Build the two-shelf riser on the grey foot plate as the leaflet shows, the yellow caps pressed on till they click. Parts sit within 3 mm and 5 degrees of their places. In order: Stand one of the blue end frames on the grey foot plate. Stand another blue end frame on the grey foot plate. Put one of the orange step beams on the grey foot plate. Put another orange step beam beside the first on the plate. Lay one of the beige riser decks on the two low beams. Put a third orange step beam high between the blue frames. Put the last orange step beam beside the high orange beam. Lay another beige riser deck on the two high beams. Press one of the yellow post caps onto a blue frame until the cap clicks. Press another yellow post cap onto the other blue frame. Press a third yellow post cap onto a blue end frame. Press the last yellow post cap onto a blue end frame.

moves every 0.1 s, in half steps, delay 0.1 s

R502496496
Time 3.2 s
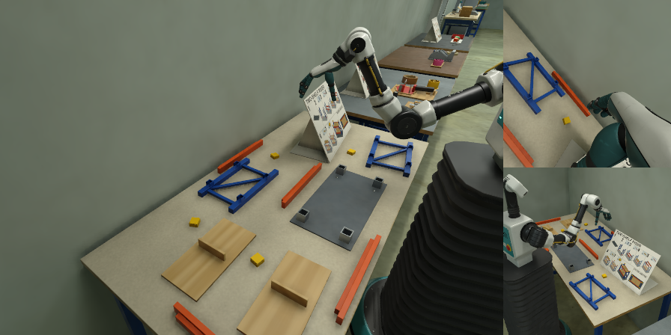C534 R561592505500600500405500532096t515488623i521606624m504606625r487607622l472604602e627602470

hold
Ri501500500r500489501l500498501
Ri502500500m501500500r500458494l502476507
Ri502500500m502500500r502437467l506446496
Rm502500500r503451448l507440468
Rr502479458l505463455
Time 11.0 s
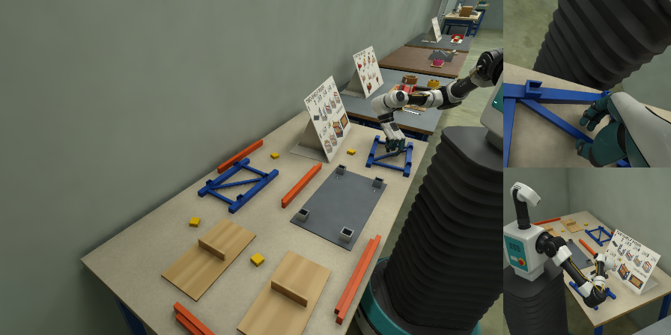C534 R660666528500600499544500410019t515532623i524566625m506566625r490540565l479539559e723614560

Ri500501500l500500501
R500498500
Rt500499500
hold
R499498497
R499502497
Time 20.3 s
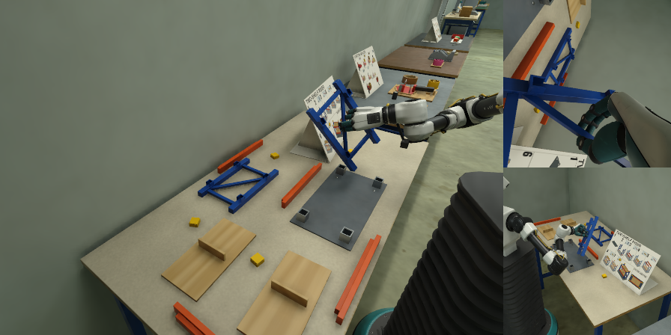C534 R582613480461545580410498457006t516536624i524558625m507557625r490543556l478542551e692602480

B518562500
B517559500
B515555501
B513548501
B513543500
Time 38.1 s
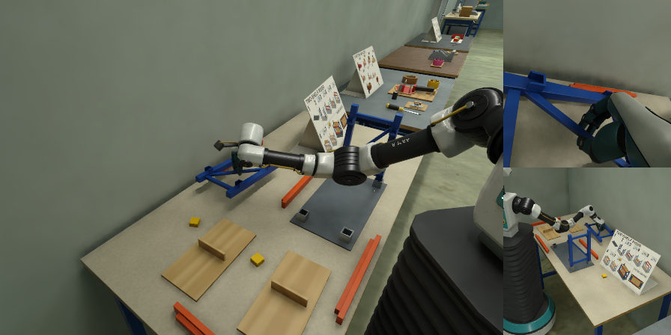C534 R487654472500600498468501595006t515537624i523558625m505557626r490543556l478541551e573616423

R480456402480478510500
R480446387477478511500
R485444382473480511500
R491442383473482511500
R495438387471484511500
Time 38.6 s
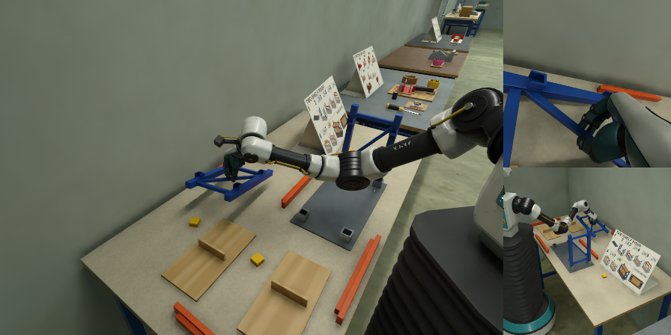C534 R482643445492597478451515586006t516537624i523558625m505557626r490543556l478541551e574620420

R501440399474488508500t501524490
R503450422480492506500
R505464447485494504500
R502480477
R503490495
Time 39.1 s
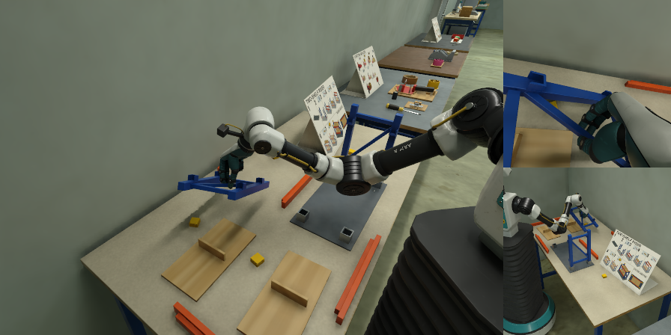C534 R482632424489591460443527578006t515537624i523558625m505558626r490543556l478541551e573620418

hold
hold
B496500497
B486500487
B471500474
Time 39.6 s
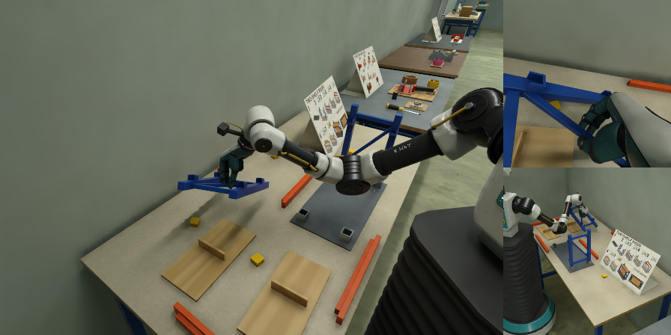C534 R483633425489591460444528578006t514537624i523558625m505558626r490543556l478541551e577620419

B457500463
B448501455
B444501451
B443501450
B450501455
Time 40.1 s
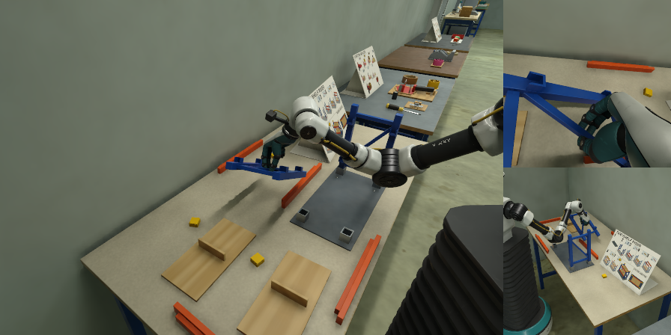C534 R520632447483591462455527585006t514537624i523558625m505558626r490543556l478541551e610620428

B460501464
Ri497486494m501486492 B474501476
hold
hold
hold
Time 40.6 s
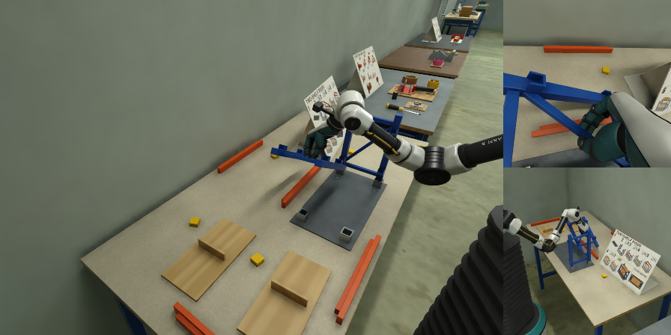C534 R551631459479591464464527589006t514537624i522558625m507558626r490543556l478541551e635620430

hold
hold
hold
hold
hold
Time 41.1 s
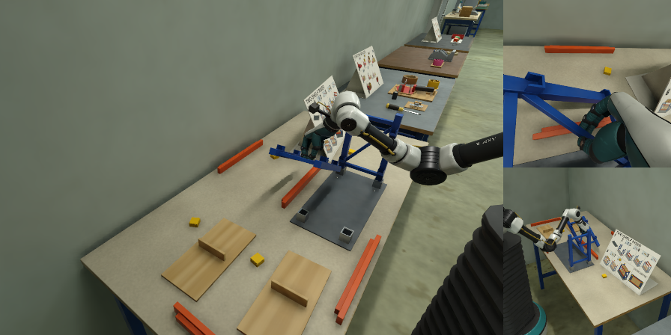C534 R550632460479591464465527589006t514537624i522558625m508558626r490543556l478541551e636620431

hold
hold
Rt504524490i499487495
R506486483496500505500
R508478455486502516500
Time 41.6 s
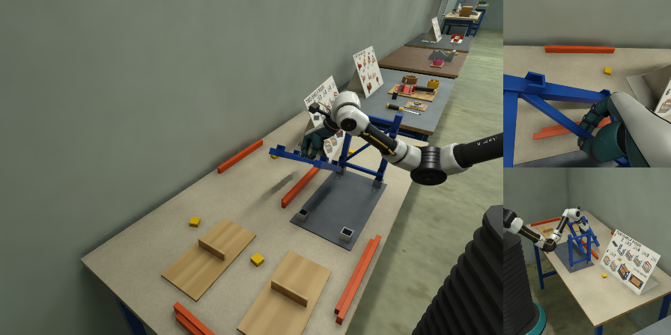C534 R549632459479591464465528589006t514537624i522558625m508558626r490543556l478541551e637620431

R510468423477502527500
R510462399470502535500
R511458382463504536500
R515460374457504535500
R517462375452502533500
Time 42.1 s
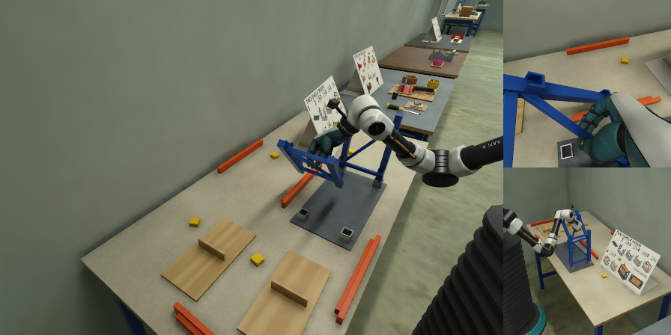C534 R551624436457571445459539582006t514537624i523557625m508558626r490543556l478541551e651626432

R520466381448502531500
R518480400453502524500
R515508430466500517500
R510520460480500510500
R505514485
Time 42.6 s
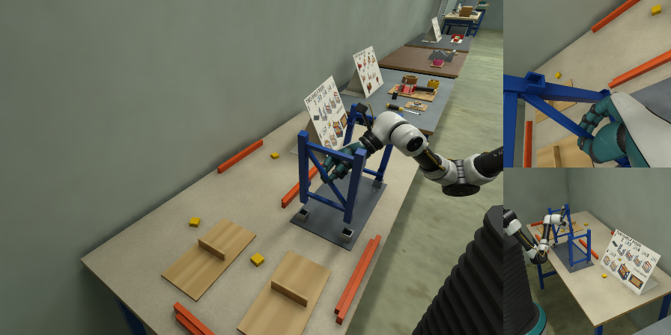C534 R555620411444536426450557565006t514537624i523557625m508558626r490543556l478541551e665632427

Rt505523490
hold
hold
hold
hold
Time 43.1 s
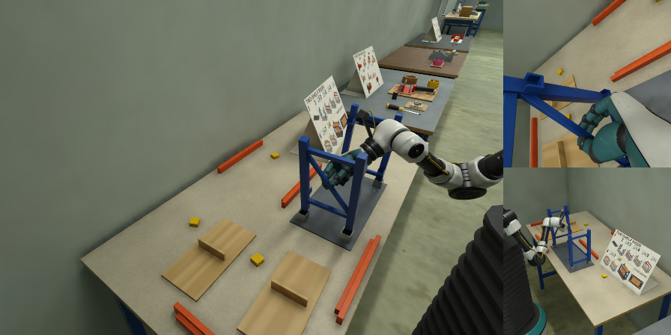C534 R555622410443534425449557564006t515537624i523558625m508558626r490543556l478541551e666632427

R500496496
R501496494
hold
hold
Rm497485492
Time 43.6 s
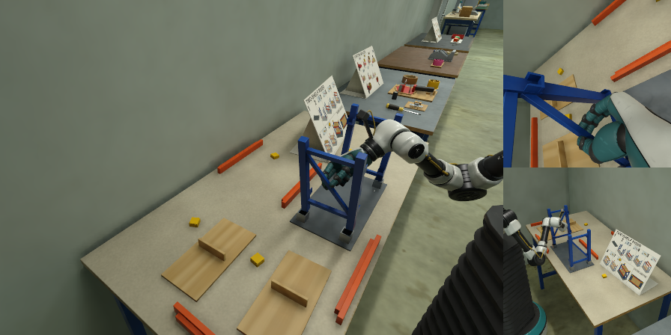C534 R555622410443534425449557564006t515537624i523558625m508558626r490543556l478541551e665633426

hold
hold
R501500498498500504500
R502506496497500505500
R504508497497502505500
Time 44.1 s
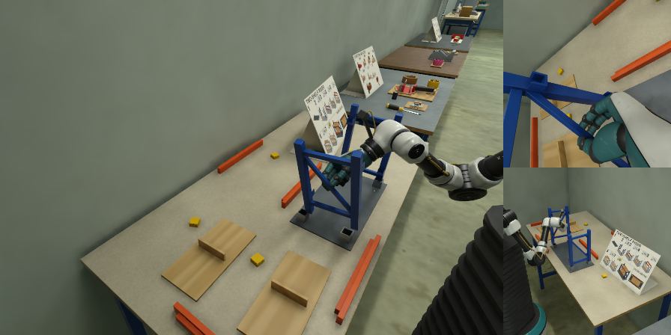C534 R555622410443533425449557564006t515537624i523558625m504557625r490543556l478541551e666633426

R503506499
R501506498
R496502494
R493500490
R494498489
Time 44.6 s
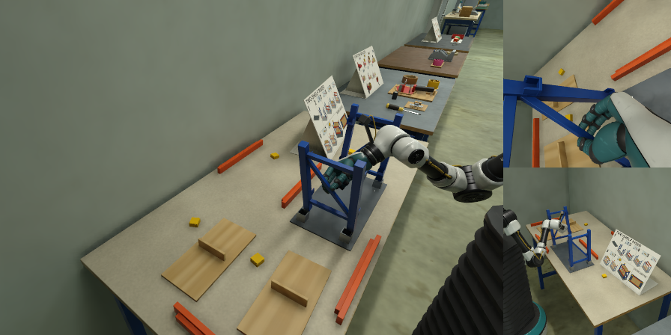C534 R555624410442531425448557564006t514536624i522557625m504557625r490543556l478541551e668634424

R496498489
R498498495
R501500498499500502500
R505500504496500505500
R507500508494500504500t505526489i499489495m502488493
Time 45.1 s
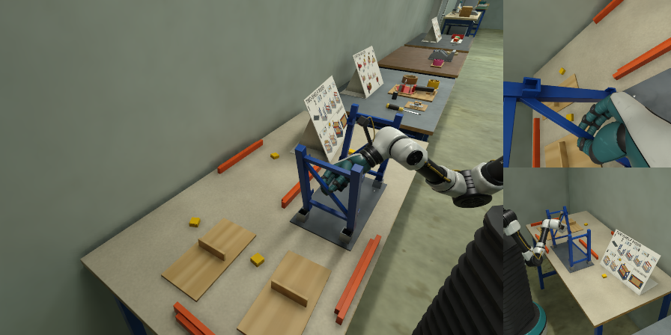C534 R554625408442531425448556564006t514535624i522557625m504556624r490543556l478541551e667635421

R509500509494500504500
R509500509494500504500
R507500508493500506500t503526489m499489495
R498498495500500500500
hold
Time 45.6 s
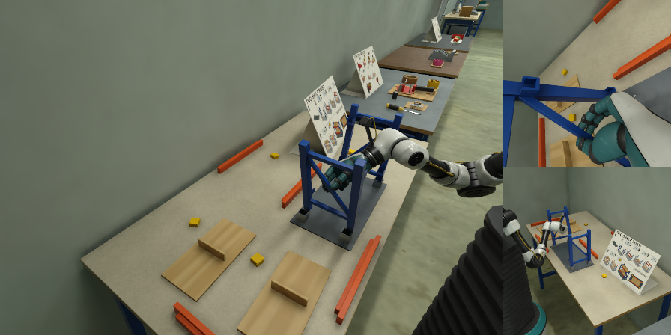C534 R556625411440523423445557560006t516535624i524556624m507556624r490543556l478541551e673632428

hold
hold
hold
hold
R500490500495500502500
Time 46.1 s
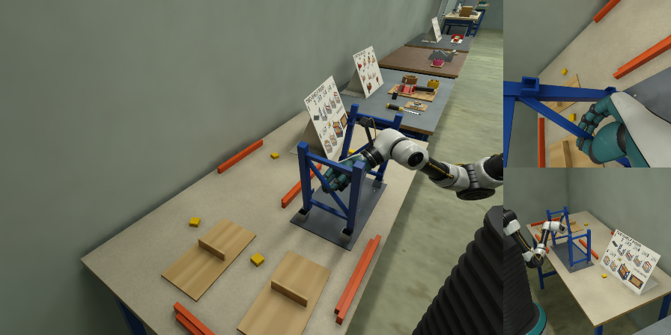C534 R555625410441525424445557561006t516535624i524556625m507556624r490543556l478541551e672633427

R498482499494498504500
R498482499492496507500
R498488499491496509500
R500496500489496508500
R500496500490494507500t504524490i497488495m498486493
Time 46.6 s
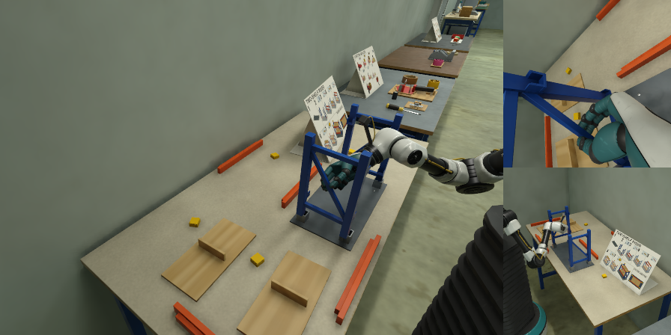C534 R555623410441519421442558557006t515536624i524557625m507558625r490543556l478541551e674630431

R498496499494496504500
R499494497
R500494496499500502500
hold
hold
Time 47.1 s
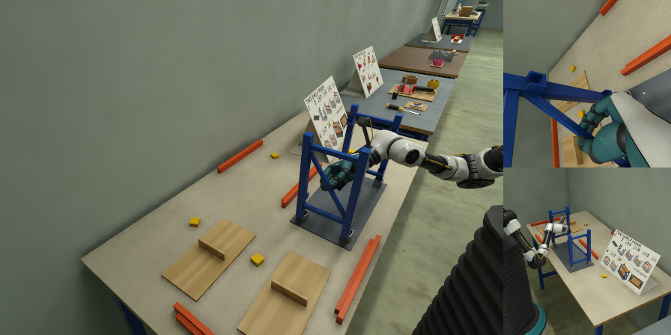C534 R554623410443513419439559552006t515537624i522558625m507558625r490543556l478541551e675628434

R499474497506500496500
R499456497511502492500
R500454496519502489500
R500474496521502488500
R501506494516502490500
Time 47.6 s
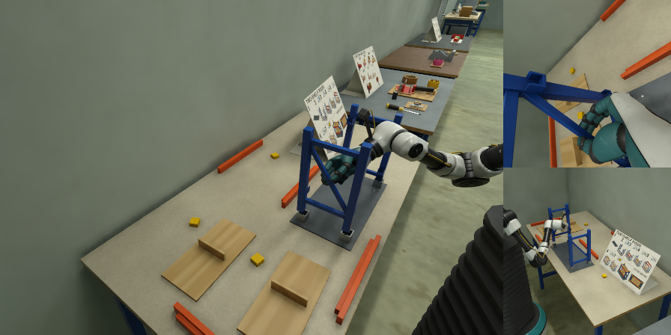C534 R554617410443524421443557559006t515537624i522558625m507558625r490543556l478541551e668628433

R503532495
R502528496504500497500
R503508499
hold
hold
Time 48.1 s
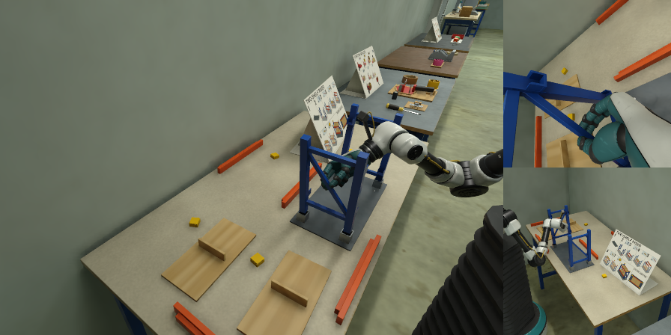C534 R554622410444531423446556562006t515537624i522558625m507558625r490543556l478541551e668631429

Rt506524490
R500498496
R500502496501502498500
R501504498
R501504498501502498500
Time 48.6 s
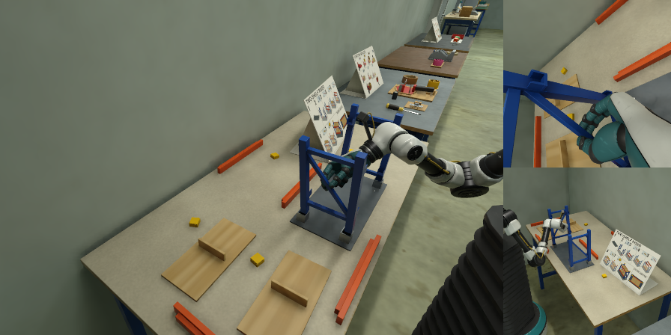C534 R554623410443531424446557563006t516537624i522558625m507558625r490543556l478541551e668632427

R501506498
R498504495
R495498491
R494496489
R496496489
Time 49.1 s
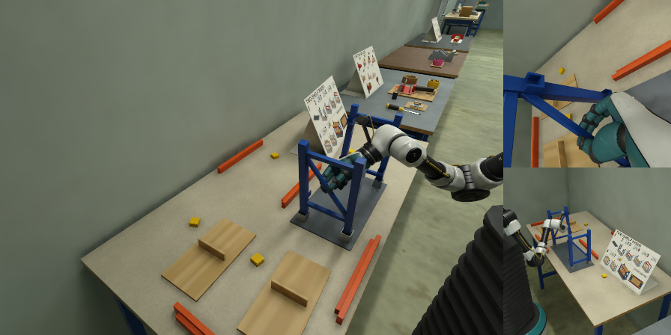C534 R554625410443532424447557563006t515537624i522558625m507558625r490543556l478541551e667633425

R499498493t504524490m498485492
R501500498497500501500
R505500503496500503500
R508498506496500505500
R510496507493500506500
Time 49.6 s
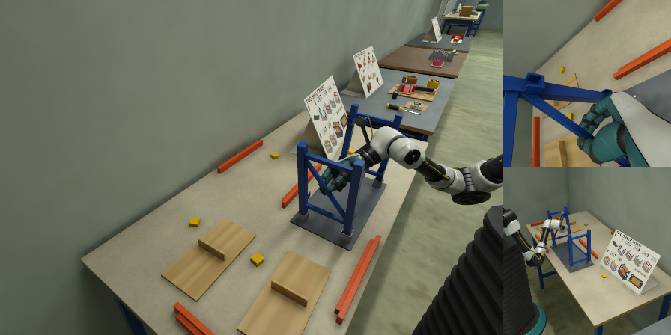C534 R553625409443530424447557562006t515537624i522558625m506558625r490543556l478541551e667634424

R507494508493500506500
R508496506494500504500
R508496506494500504500
R508498506493500506500
R507496508493500506500
